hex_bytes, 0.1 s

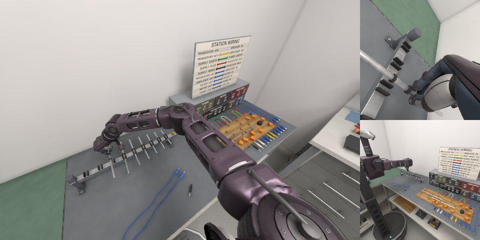R -342 493 322, -10 97 23, -93 -1 -38, 3, tips 12 30 105, 21 44 106, 5 48 105, -9 35 48, -18 34 44. Base. Head -28 42. Camera 1464, 0 67 74, 100 0 0

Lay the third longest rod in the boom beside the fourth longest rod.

80380281D8078077F0FFF800800800800800800800800800800800800800800800800800800800800
